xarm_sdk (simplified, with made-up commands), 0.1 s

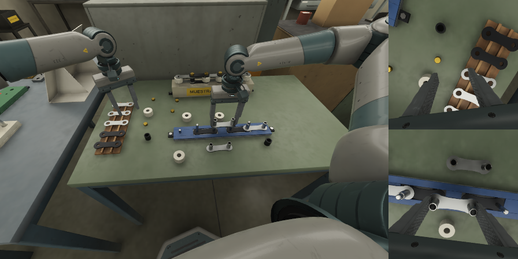R 501 -307 73, 0 0 -100, 29 96 0, 92. L 683 59 109, 0 0 -100, -26 97 0, 63. Camera 129 -30 533, 61 -23 -75, -36 -93 0
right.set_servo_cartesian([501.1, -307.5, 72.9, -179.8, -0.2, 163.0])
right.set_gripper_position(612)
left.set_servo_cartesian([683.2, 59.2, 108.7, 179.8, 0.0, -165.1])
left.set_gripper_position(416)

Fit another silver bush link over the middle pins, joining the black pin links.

right.set_servo_cartesian([500.9, -307.8, 65.7, -179.9, -0.1, 163.1])
right.set_gripper_position(532)
left.set_servo_cartesian([683.1, 59.4, 108.6, 179.7, -0.1, -165.2])
